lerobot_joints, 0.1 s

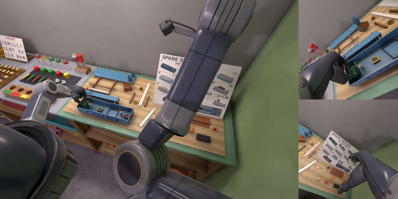R joints -68 81 45 91 -70 -98 -10, 493 15 401, 0 0 -100, 100 0 0, 96, tips 15 -12 123, 21 106 124, 4 106 125, -13 107 122, -28 104 102. L joints 89 50 -68 68 64 -59 -32, 448 565 75, 0 0 -100, -100 -5 0, 4, tips 15 -33 124, 15 -61 125, 6 -43 74, -9 -40 65, -21 -39 59. Torso joints 619. Base. Head 20 50. Camera 105 29 696, 60 22 -77, 35 -94 0
{"right_j1.pos": -68.1, "right_j2.pos": 80.8, "right_j3.pos": 45.4, "right_j4.pos": 90.8, "right_j5.pos": -69.5, "right_j6.pos": -97.8, "right_j7.pos": -10.1, "right_grip.pos": 100, "right_thumb_x.pos": 14.9, "right_thumb_y.pos": -12.0, "right_thumb_z.pos": 123.1, "right_index_x.pos": 21.1, "right_index_y.pos": 105.6, "right_index_z.pos": 124.2, "right_middle_x.pos": 3.9, "right_middle_y.pos": 106.3, "right_middle_z.pos": 125.3, "right_ring_x.pos": -12.6, "right_ring_y.pos": 106.7, "right_ring_z.pos": 121.6, "right_little_x.pos": -28.2, "right_little_y.pos": 104.4, "right_little_z.pos": 102.2, "left_j1.pos": 89.2, "left_j2.pos": 50.0, "left_j3.pos": -67.8, "left_j4.pos": 68.2, "left_j5.pos": 63.7, "left_j6.pos": -58.9, "left_j7.pos": -31.9, "left_grip.pos": 4, "left_thumb_x.pos": 14.7, "left_thumb_y.pos": -33.0, "left_thumb_z.pos": 124.1, "left_index_x.pos": 15.5, "left_index_y.pos": -61.1, "left_index_z.pos": 125.5, "left_middle_x.pos": 5.9, "left_middle_y.pos": -43.2, "left_middle_z.pos": 73.6, "left_ring_x.pos": -9.5, "left_ring_y.pos": -40.1, "left_ring_z.pos": 65.1, "left_little_x.pos": -21.0, "left_little_y.pos": -38.6, "left_little_z.pos": 59.3, "t1.pos": 618.7, "forward.pos": 0.0, "left.pos": 0.0, "turn_left.pos": 0.0, "pan.pos": 20.2, "tilt.pos": 49.9}

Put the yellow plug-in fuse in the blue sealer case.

{"right_j1.pos": -68.2, "right_j2.pos": 80.7, "right_j3.pos": 45.4, "right_j4.pos": 90.9, "right_j5.pos": -69.5, "right_j6.pos": -97.8, "right_j7.pos": -10.2, "right_grip.pos": 100, "right_thumb_x.pos": 14.9, "right_thumb_y.pos": -12.0, "right_thumb_z.pos": 123.1, "right_index_x.pos": 21.1, "right_index_y.pos": 105.6, "right_index_z.pos": 124.3, "right_middle_x.pos": 3.9, "right_middle_y.pos": 106.3, "right_middle_z.pos": 125.3, "right_ring_x.pos": -12.6, "right_ring_y.pos": 106.7, "right_ring_z.pos": 121.6, "right_little_x.pos": -28.2, "right_little_y.pos": 104.3, "right_little_z.pos": 102.2, "left_j1.pos": 89.6, "left_j2.pos": 51.1, "left_j3.pos": -67.4, "left_j4.pos": 71.5, "left_j5.pos": 63.9, "left_j6.pos": -61.8, "left_j7.pos": -30.4, "left_grip.pos": 19, "left_thumb_x.pos": 14.7, "left_thumb_y.pos": -22.0, "left_thumb_z.pos": 124.1, "left_index_x.pos": 14.5, "left_index_y.pos": -71.1, "left_index_z.pos": 125.5, "left_middle_x.pos": 6.1, "left_middle_y.pos": -44.0, "left_middle_z.pos": 74.3, "left_ring_x.pos": -9.5, "left_ring_y.pos": -40.4, "left_ring_z.pos": 65.8, "left_little_x.pos": -21.0, "left_little_y.pos": -38.8, "left_little_z.pos": 59.5, "t1.pos": 618.8, "forward.pos": 0.0, "left.pos": 0.0, "turn_left.pos": 0.0, "pan.pos": 20.2, "tilt.pos": 49.9}
